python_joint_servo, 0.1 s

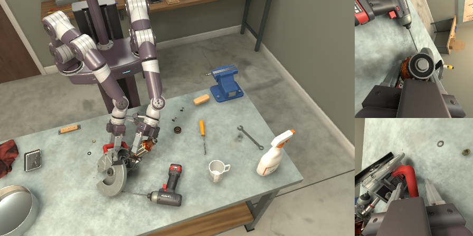R joints -32 20 74 58 112 -37 -10, 475 -78 964, 45 -38 -81, -89 -28 -36, 56. L joints -4 16 87 34 90 31 -48, 589 37 1038, 55 -56 -62, 17 -65 74, 62. Torso joints 841. Base. Camera 1210 42 2007, -60 16 -78, 30 95 -3
right.servo_j([-0.560, 0.347, 1.289, 1.015, 1.949, -0.651, -0.176])
right.gripper.move(0.056)
left.servo_j([-0.068, 0.272, 1.515, 0.590, 1.572, 0.545, -0.844])
left.gripper.move(0.062)
torso.move(0.841)
base.move(0.000, 0.000, 0.000)

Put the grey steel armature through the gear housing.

right.servo_j([-0.571, 0.337, 1.281, 1.030, 1.958, -0.661, -0.188])
left.servo_j([-0.067, 0.259, 1.521, 0.595, 1.572, 0.546, -0.846])
left.gripper.move(0.052)
